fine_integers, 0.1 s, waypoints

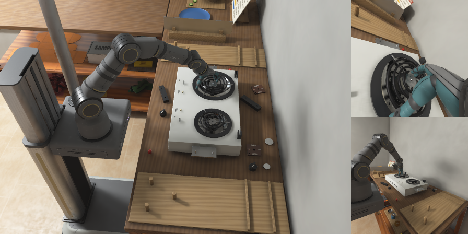R 521 308 102, -4 -3 -100, 78 62 -5, 81, tips 13 -17 100, 18 95 101, 4 96 102. Base. Camera 481 -846 1140, -6 67 -74, 100 9 0
52111,30773,10222,-13560,-28106,670,8060,1303,-1724,9963,1802,9540,10083,371,9591,10167,0,0,0

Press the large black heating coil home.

52109,30741,13138,-13448,-28171,645,8060,1309,-1751,10011,1810,9534,10088,371,9656,10184,-2,0,0
